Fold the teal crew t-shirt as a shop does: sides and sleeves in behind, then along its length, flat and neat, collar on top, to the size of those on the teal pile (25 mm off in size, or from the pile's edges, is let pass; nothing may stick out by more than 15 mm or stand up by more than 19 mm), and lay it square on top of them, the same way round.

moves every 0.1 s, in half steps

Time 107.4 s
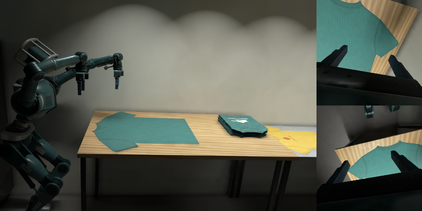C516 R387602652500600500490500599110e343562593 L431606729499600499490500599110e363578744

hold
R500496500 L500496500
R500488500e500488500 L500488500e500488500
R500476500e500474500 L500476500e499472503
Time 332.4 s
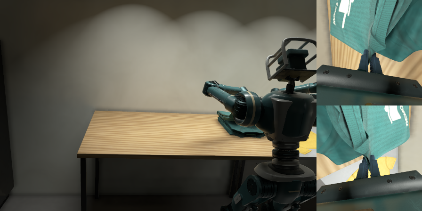C516 R705639715495587549491451587007e770566653 L647638709495587548509549413007e586581645

R502518482498500501500 L504516481
R502516484 L502516484
R501514487497500499500 L501514487
L501508491
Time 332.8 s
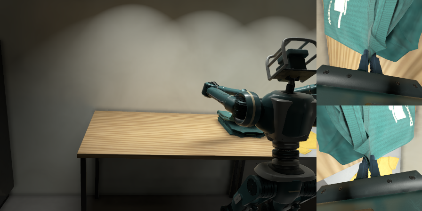C516 R705643712495588548491452587007e771568653 L648641706495588548509548413007e585582645

hold
R499500498
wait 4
R500506496 L500506494
R500512489 L500512489
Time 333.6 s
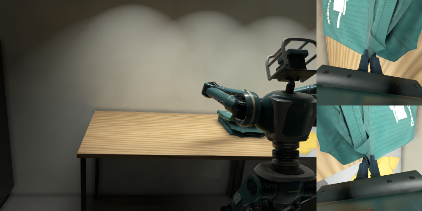C516 R705643711495588548490452587007e771568653 L648642705495588548509548413007e585582645

R502518484503500501500 L500516483
R502518482 L501518480500500500500
R501520480 L501522480502500499500
R499522481e507520502 L502522482
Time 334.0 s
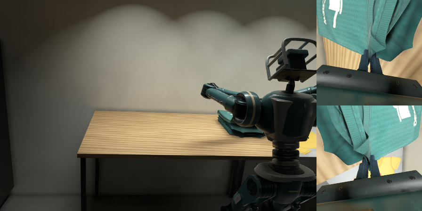C516 R705647707495587549491451587007e772570652 L648646701495587549509549413007e584584644

R502522482502500499500e511524500 L502522482502500499500
R502520484e510522498 L502520482
R501518487503500501500 L500520483503500501500
R499518487503500501500 L499518486
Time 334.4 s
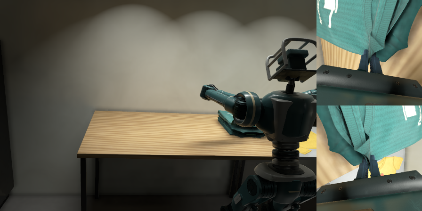C516 R706651704494586550491450586007e774574652 L648650698495586550509551414007e583586644

R500516489 L500514489
R501514491502500499500 L501514491500498500500
R502512493 L501512491
R500510494500500500500 L502512493500500500500
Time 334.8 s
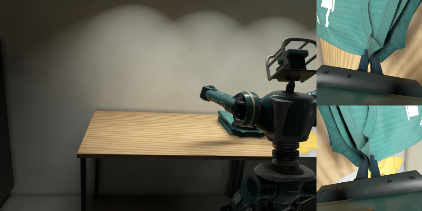C516 R706654702494585552491448585008e774576652 L648653696495585552510552415008e583588644

L500508496
R501506497
hold
hold
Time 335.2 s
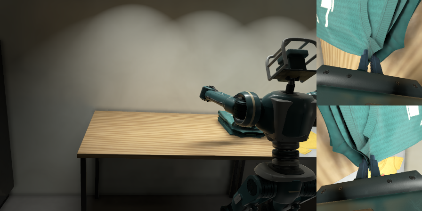C516 R706655702494585553491447584008e774576652 L648653696495585553510553416008e583588644

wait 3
R499500498497500499506 L499502498498500501506
R499496498497500499508 L499498498498500501508
R499496498 L499496498
R499496498498500501514 L500492500500500500506
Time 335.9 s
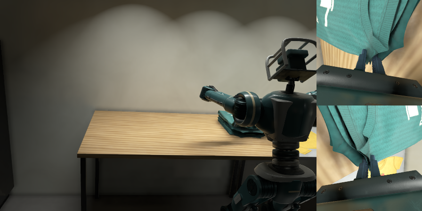C516 R706654702495585552491447585008e774576652 L648653695494585552509552415016e583588644

R499496498500500500500 L500492500
R500494500502500499515 L500494500502500499506
R500492500503500501500 L499494498
R501494497503500501500 L500496496503500501500
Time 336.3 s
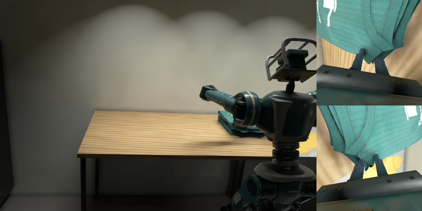C516 R706653702494585553491447584028e775576652 L648652695495585553510553416028e582587644

R502496493504500500500 L502498493503500501500e503492501
R501498491504500500500 L503500490504500500500
R501500487504500500500 L501500487504500500500
R502502482504500500503 L502500482504500500503
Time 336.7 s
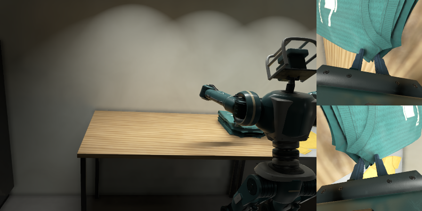C516 R706652700494583555491444582028e776576651 L648651693494583555509556417028e582586644

R503500480504500500500 L503500480504500500500
R502500478504500500500 L502500478504500500500
R502500478 L500500478
R502500478 L502500478
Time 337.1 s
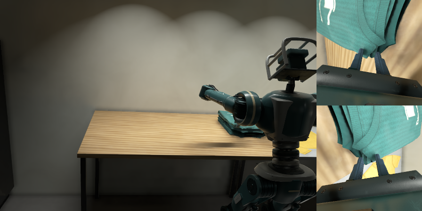C516 R706652695494581558491442581031e778577650 L649651689494581558509558419031e581586643

R504500477 L504500477
R504500477 L503500475
R502500478 L501500476
R501498476 L501498476
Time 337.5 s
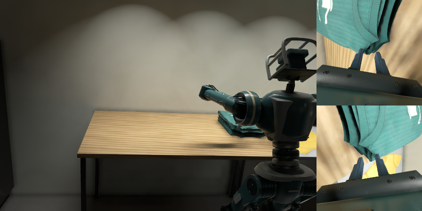C516 R707652690494581558491442581031e779577649 L649651684494581558509558419031e581587643

R502492473493500498500 L503492475494500500500
R502486473487500499500 L503484475487500499500
R501478476484500498500e505474492 L503476475484500498500
R501470480484500498500e503472490 L501470480484500498500
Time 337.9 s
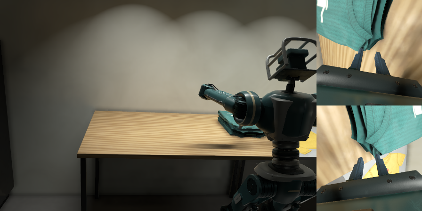C516 R708649685494585552491448585031e780575647 L650648678495585552509552415031e580585643

R501466487484500498500e503472490 L500466489485500499500
R500464496485500499500 L500466496485500499500
R501462502487500499500 L503462501487500499500
R501460502487500499500 L501458502487500499500
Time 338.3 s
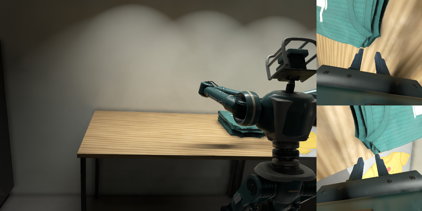C516 R708641683495591542490458590031e781570645 L650640677496591542510542410031e580580642

R500454504487500499500 L498454507487500499500
R499454509487500499500 L497454510487500499500
R498472507 L498470507
R499490503497500499500 L501488502497500499500
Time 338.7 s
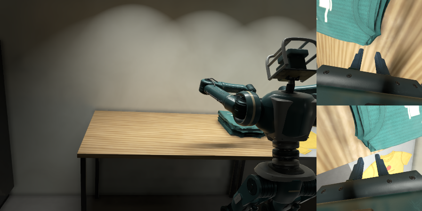C516 R708633685496594534490465593031e781566644 L650632678496594534510535407031e579576642

hold
hold
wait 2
L499502503
L499504503
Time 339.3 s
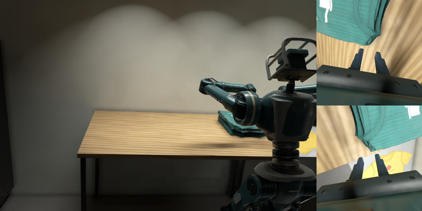C516 R708633685496594534490465593031e780566644 L650632678497594534510534407031e579576642

hold
hold
hold
R499494503499492498500 L500494500499506503500
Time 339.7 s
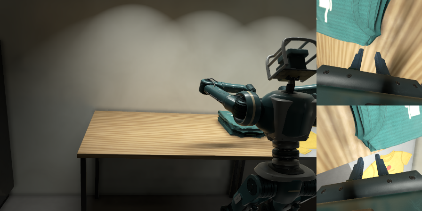C516 R708633685496594534489466593031e780566644 L650632678497594534510534407031e579577642

R499490503500486496505 L501490502500514504505
R499486503500482496500 L501486504500520504500e501486497
R496486501500478496509 L501486504500522504506
R495482504500476494500 L501484504500524506500
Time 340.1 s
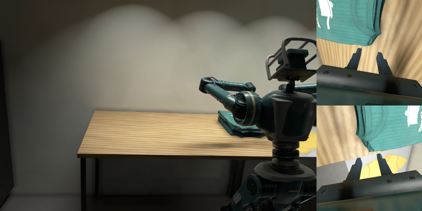C516 R707630685495594534474466591041e781565644 L650629679498594534495534406040e579574641

R497482503500474494504e498486494 L502482506498526507504
R497482503500474494500e500488494 L502480506498526507500
R497480503502472493506 L502480506498528507506
R495480504501470491500 L502478506499530509500
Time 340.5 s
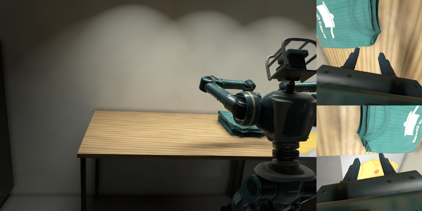C516 R706626686493594533455467583051e781564643 L650625680500594533474532409050e579573641

R495478504501468491505 L502478506499532509505
R496478506501468491500 L501478504498534507500
R498476505501466491506 L502478506498534507506
R497476503501466491500 L502476506499534509500
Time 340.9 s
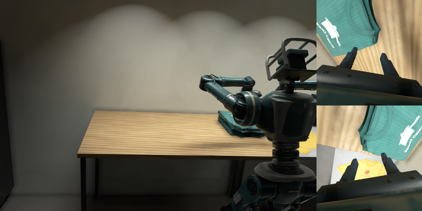C516 R705621687491595531434471569062e780562642 L651620681502595532451529418062e579571640

R497476503499466492505 L502476506499534509506
R496476506499464492500 L502476506499536509500
R496476506500464489506e494486500 L500476506499536509505
R495476504500464489500 L502476506499536509500
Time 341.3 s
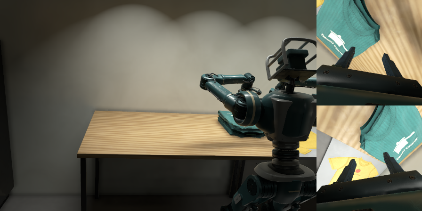C516 R705616688490595529417476550073e780561642 L651615682504595530429524434073e579569640

R495474504501462491506 L502474506499538509506
R495474504501462491500 L502474506500538511500
R498476505501464491506 L502476506500536511506
R496476506501464491500 L502476506499536509500
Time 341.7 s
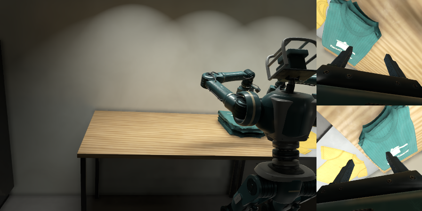C516 R704611689488596526405482525085e779560643 L652610684505596528412518456085e580567640

R495476504501464491505 L502476506499536509505
R497476503500466489500 L502476506499534509500
R497476503501466491505 L502478506497534510505
R498476505501468491500e492488501 L502478506499534509500
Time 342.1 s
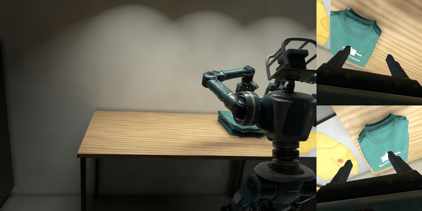C516 R703605690488596524401488500095e777559644 L652605685506597525403512480095e582566640

R497478503501468491505e490486502 L502478506499532509505
R497478503501470491500 L501478504498530507500
R497480503500470494504 L500480504498530507504
R498482505500472494500 L500482504498528507500
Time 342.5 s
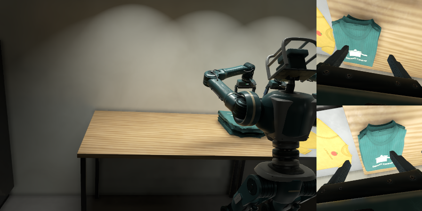C516 R702601691489597521403494477104e775557644 L652600686506597523400506502104e584564640

R497484503502474493503 L501482504500526506504
R497484503502476493500 L501484504500524506500
R499484503500478494503 L501486504500522506500
R499486503500480496500 L501486504500520504500
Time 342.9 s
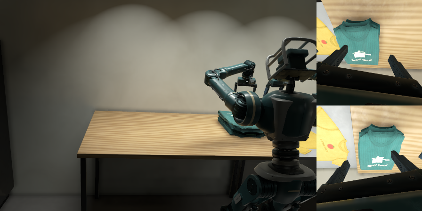C516 R702597692490597520408498461110e773556645 L653597686506597522402502520108e585563641

R499490503500484496500 L501488504500516504500
R498494501501490497500 L501492502499510503500
hold
R500500500500500500500
hold
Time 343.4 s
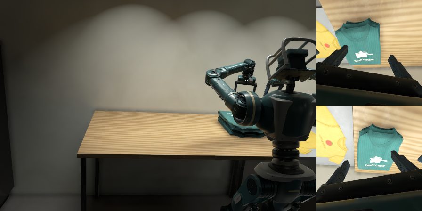C516 R702596692490598520411500455110e773556646 L653595687506598521403501526108e587562641

R500502504500500500496 L499504503501498502497
R497514520503502501500 L498514518503496501500
R494526539504506500490 L497526536506494500493
R492536550507508502500e484506515 L496538551508492499500
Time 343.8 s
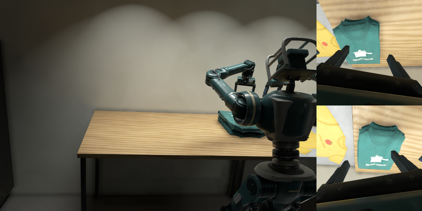C516 R701599696490597521410500457110e772557647 L652598690505597523403500523098e587564642

R490540557508510503484 L496542555508492499492
R492544561510510503500 L497544557510490498500
R491546564510512503482 L496546562511490500492
R489548566512512504500 L497550563511488500500
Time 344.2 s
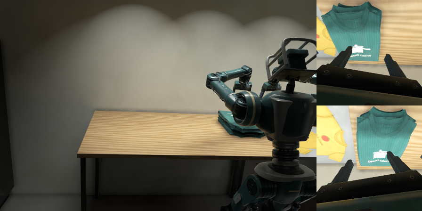C516 R699608708491596528407501464086e767559652 L652608703504595530401499516082e590569644

R489550566512512504492 L497550563513488499490
R491552566512512504500 L494550562514488499500
R491550566512514504491e474518521 L494552562514486499489
R491550566514514503500 L495550560514486499500
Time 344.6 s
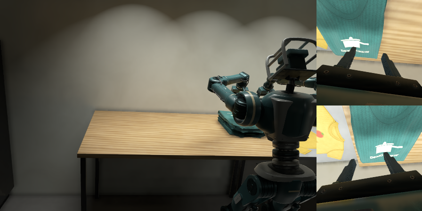C516 R697619722491593536404501473070e762564657 L651618716501592538400498507063e594575647

R493550565515514505491 L497550557514486499488
R494550560515516505500 L495548553514486499500
R495548558515516505491 L496550551514484499488
R495546553514514503500 L496548545514486499500
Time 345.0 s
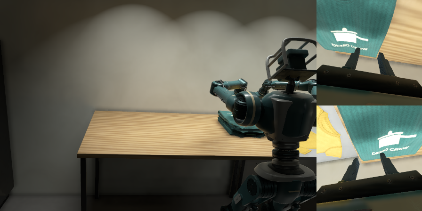C516 R696630735493588547401501484052e756570661 L650629728497588547400499496043e599581649

R495546549512512504500 L496546540513488499500
R494544545510508503500 L495544536510492498500
R495542543509504501500 L497542531508496499500
R497538536507502502500 L498538527506500500500
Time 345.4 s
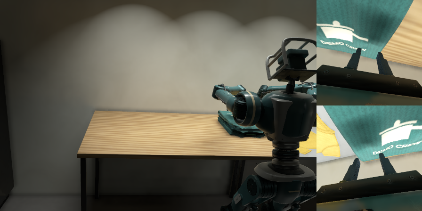C516 R695639745495585553401500490052e750576665 L649639736494584553401500489042e603587650

R498536529507500502500 L499536520506502500500
R498530518 L499530513504500500500
R499526509 L500526506503500501500
R501522502 L501522502
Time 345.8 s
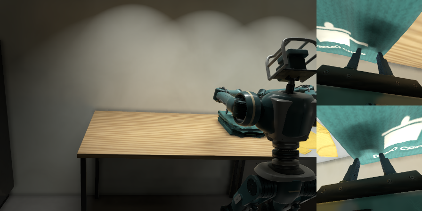C516 R694646749494583556401500490052e748580666 L649645739494583556401500490042e605591650

R500520500 L500520500
R498518501 L499518498
R500516500 L500516500
R500514500 L500514500
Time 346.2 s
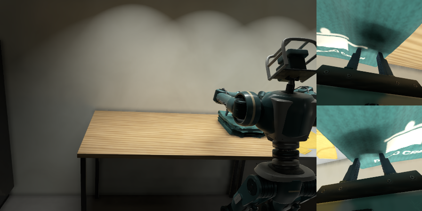C516 R694650749494583556401500490052e747582666 L648649739494583556401500490042e605593650

R500510500 L500510500
R500508500 L500508500
R500506500 L498506501
L500504500
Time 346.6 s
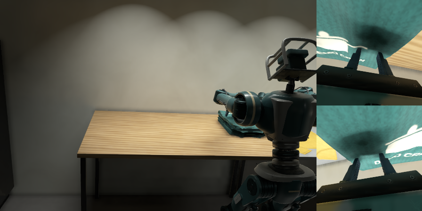C516 R694652749494583556401500490052e747583666 L649651739494583556401500490042e606594650

hold
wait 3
R500502500 L500504500
R500504500 L500508500
hold
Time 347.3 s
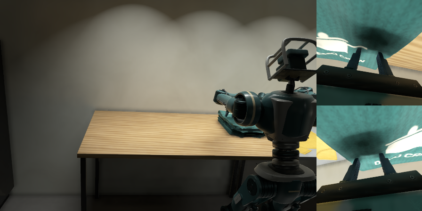C516 R694652749494583556401500490052e747583666 L649652739494583556401500490042e606594650

hold
R500494500 L500494500
R500486500 L500484500
R500474500 L498472501497500499500
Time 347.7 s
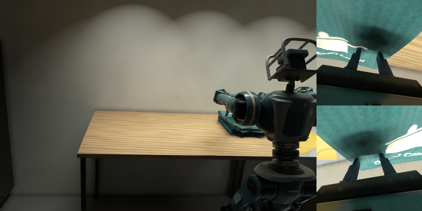C516 R694651749494583556401500490052e747583666 L649651739494583556401500490042e606593650

R500466500498500501500 L498466501
R500466500 L500466500
R501472497497500499500 L501470497498500501500
R500480489493500498500 L501478491492500501500
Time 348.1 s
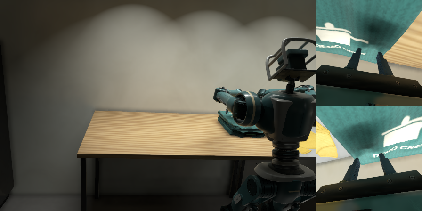C516 R694645749494584555401500490052e748580666 L648644738494584555401500490042e605590650

R501484476487500499497e501480497 L504484481487500499500
R503488458484500498500 L506488466484500498500
R506490444484500498496 L506490450484500498500
R508494432484500498500 L507492441485500499500
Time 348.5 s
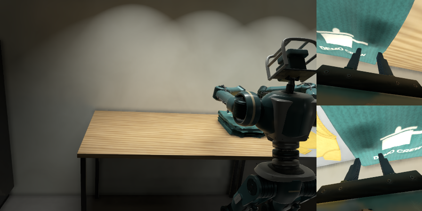C516 R695642741495589546401500490048e750576665 L650641732496589546400500490042e603587650

R508494428484500498500 L508494439485498499500
R509496430484500498500 L509496441484500498500
R507498435482500498500 L508498443482500498500
R505502440482500498500 L506502448482500498500
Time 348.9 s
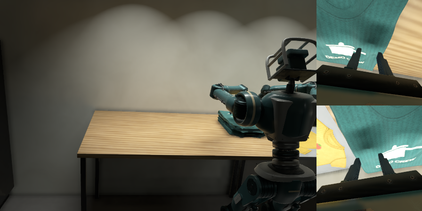C516 R697641726497593535401500490048e757573662 L651640719496593535401500490042e598585649

R505504447482500498496 L505504453482500498500
R505508451482500498500 L506508455482500498500
R505510453482500498500 L505510457482500498500
R506514455482500498500 L505514457482500498500
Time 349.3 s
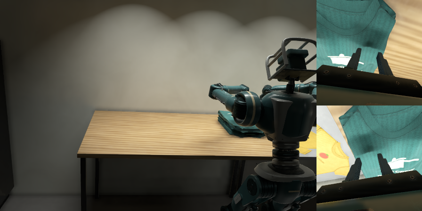C516 R698642716498597524401500490044e760572660 L652641709498597524401500490042e596585649

R505516457482500498500 L506516459482500498500
R505520457482500498500e504500499 L506520459482500498500
R504520460484500498500 L503520464484500498500
R503512475 L501512476
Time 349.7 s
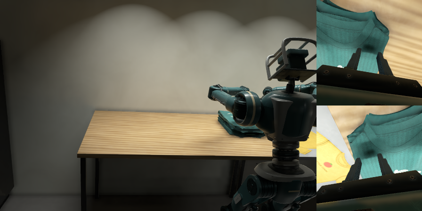C516 R699646707499599512401500489044e761573660 L653645701499599511401500490042e595587649

R501504491496500500500
hold
hold
hold
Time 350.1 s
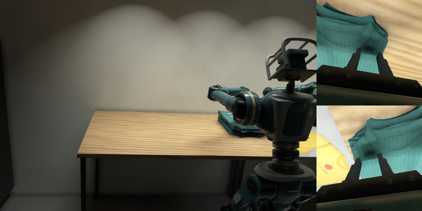C516 R699646705499600510401500489044e761573660 L653645700499599510401500490042e595588648

hold
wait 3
R500514500 L500512500
R500526500 L500522500
R500530500 L500528500
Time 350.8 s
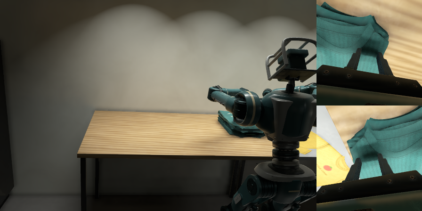C516 R699650705499600510401500489044e760574660 L653648700499599510401500490042e595589648

R502524499 L500524500
R500520500 L500520500
R500516500 L502516499
R500512500 L502510499
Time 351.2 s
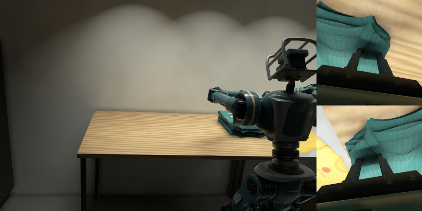C516 R699654705499600510401500489044e760576661 L654653700499599510401500490042e595591649

R500506500500500500497 L500506500
R500502500500500500508
hold
L500500500
R501500497
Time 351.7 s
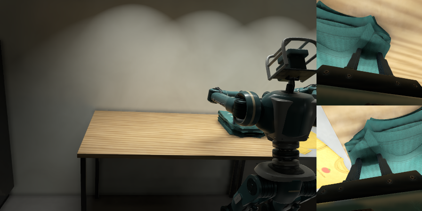C516 R699654705499600510401500489042e760577661 L654653700499599510401500490042e595591648

R500500496 L500500496
R502500493 L502500493
R501500491 L502500493
R501500491 L500500494
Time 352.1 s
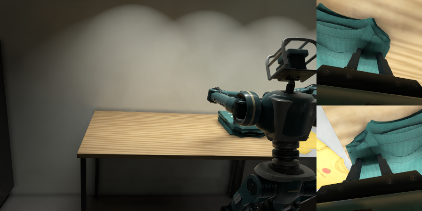C516 R699654704499600510401500490042e761577661 L654653699499599510401500490042e595591648

R500500494
L499500498
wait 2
R500504500 L500504500
R500506500 L500506500
